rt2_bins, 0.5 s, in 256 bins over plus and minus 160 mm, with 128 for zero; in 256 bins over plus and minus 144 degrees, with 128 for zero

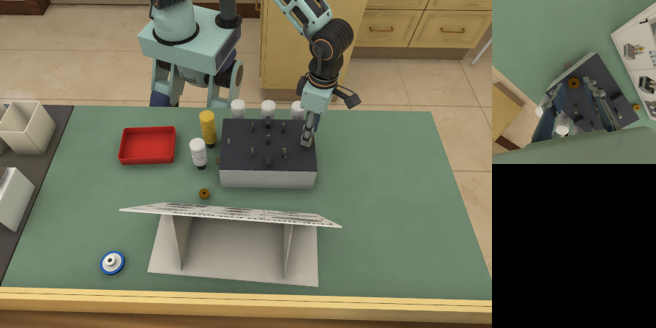R 243 515 149, 0 0 -100, 100 -3 0, 44. Camera 838 584 858, -51 -22 -83, -39 92 0

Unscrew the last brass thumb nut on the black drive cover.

0 127 128 118 128 128 128 174
